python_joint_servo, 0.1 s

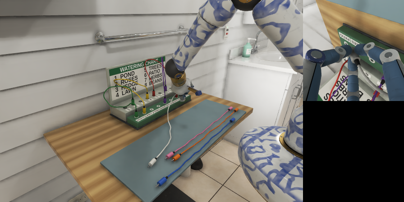R joints -44 39 -26 109 -52 39 -6, 569 28 91, 41 -60 -69, 40 79 -46, 9, tips 0 -12 145, 11 5 145, -13 6 146. Torso joints 516. Base. Camera -53 631 446, 76 -50 -42, -56 -83 -1
arm.servo_j([-0.769, 0.682, -0.449, 1.895, -0.916, 0.683, -0.098])
arm.gripper.move(0.009)
arm.move_thumb(0.000, -0.012, 0.145)
arm.move_index(0.011, 0.005, 0.145)
arm.move_middle(-0.013, 0.006, 0.146)
torso.move(0.516)
base.move(0.000, 0.000, 0.000)

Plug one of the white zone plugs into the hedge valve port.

arm.servo_j([-0.626, 0.562, -0.327, 1.907, -0.747, 0.611, -0.252])
arm.gripper.move(0.000)
arm.move_thumb(0.000, -0.003, 0.140)
arm.move_index(0.001, 0.000, 0.140)
arm.move_middle(-0.001, -0.002, 0.139)
